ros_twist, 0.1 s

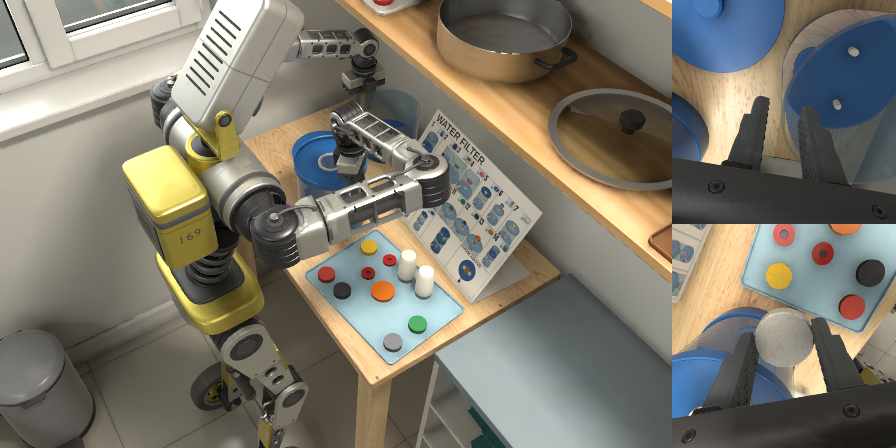R 375 -14 991, 9 -11 -99, -76 -64 1, 43. L 605 290 930, 0 0 -100, 99 -11 0, 25. Base. Camera -286 -911 2134, 36 55 -75, 83 -56 0

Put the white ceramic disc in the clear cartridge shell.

right_twist: {linear: {x: 0.034, y: 0.231, z: 0.053}, angular: {x: 0.00, y: 0.00, z: 0.00}}
right_gripper: {position: 0.033}
left_twist: {linear: {x: 0.000, y: 0.000, z: 0.000}, angular: {x: 0.00, y: 0.00, z: 0.00}}
left_gripper: {position: 0.025}
cmd_vel: {linear: {x: 0.000, y: 0.000}, angular: {z: 0.00}}
